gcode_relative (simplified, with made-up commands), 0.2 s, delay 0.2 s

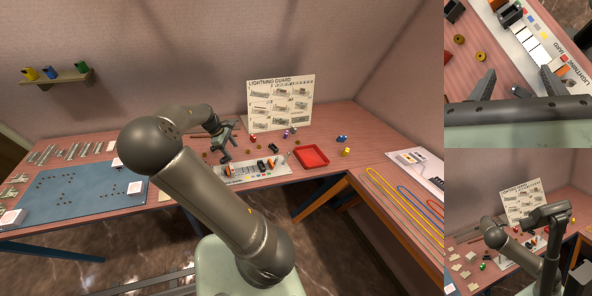R 441 -5 98, -27 -50 -82, -85 52 -3, 71. Base. Head -12 49. Camera 9 134 631, 65 -13 -75, -20 -98 0

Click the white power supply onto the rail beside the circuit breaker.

G91 G1 X18.2 Y45.0 Z-1.1 A0.4 B0.8 C-7.8 S70.7
